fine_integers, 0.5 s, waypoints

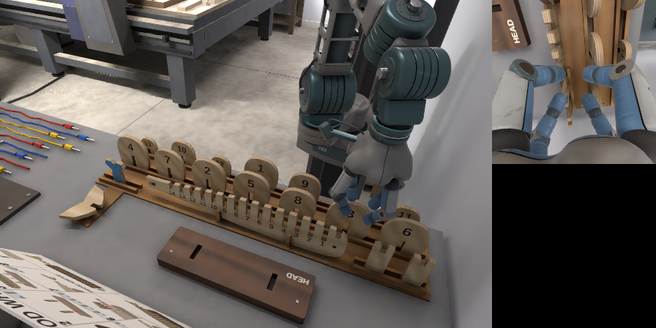R 471 133 146, -1 -1 -100, -69 73 0, 39, tips 0 -29 158, 29 0 158, 0 29 158, -29 0 158. Base. Camera 950 130 578, -69 -35 -63, -47 88 3
47050,13321,14633,11596,-29065,110,3897,0,-2915,15773,2880,0,15779,0,2882,15779,-2879,0,15779,0,0,0

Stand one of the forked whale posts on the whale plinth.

49261,19762,11869,13329,-28440,-65,3845,0,-2889,15702,2872,0,15784,0,2870,15783,-2871,0,15783,1,0,2
